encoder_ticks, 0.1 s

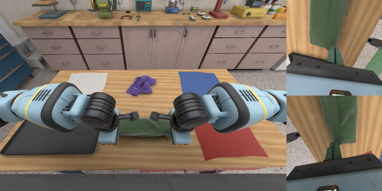R joints 99 37 -90 133 71 -93 6, 349 -120 915, 11 -1 -99, 99 -1 11, 2. L joints 99 35 -89 132 71 -93 6, 348 109 915, 11 0 -99, -99 1 -11, 2. Torso joints 446. Base. Head 0 49. Camera 169 0 1357, 66 0 -75, 0 -100 0
3178,2465,1024,3562,2856,994,2121,2,3170,2447,1035,3551,2860,993,2118,2,446,0,0,2048,2047,2602

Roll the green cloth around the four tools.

3157,2467,1015,3544,2856,1008,2104,0,3149,2447,1025,3532,2860,1007,2102,0,446,0,0,2048,2048,2601
